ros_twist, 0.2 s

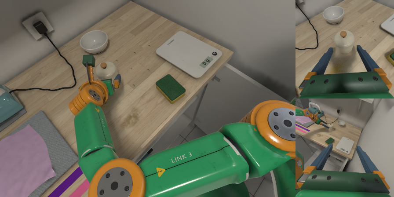R 317 -19 1268, 41 76 -50, 90 -41 12, 80. L 340 517 985, 76 11 -65, 14 -99 0, 80. Camera -5 335 1434, 50 7 -86, -1 -100 -9

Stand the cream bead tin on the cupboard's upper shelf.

right_twist: {linear: {x: 0.006, y: 0.002, z: -0.002}, angular: {x: 0.00, y: 0.00, z: 0.00}}
right_gripper: {position: 0.080}
left_twist: {linear: {x: 0.007, y: 0.007, z: -0.037}, angular: {x: 0.01, y: -0.02, z: -0.03}}
left_gripper: {position: 0.080}
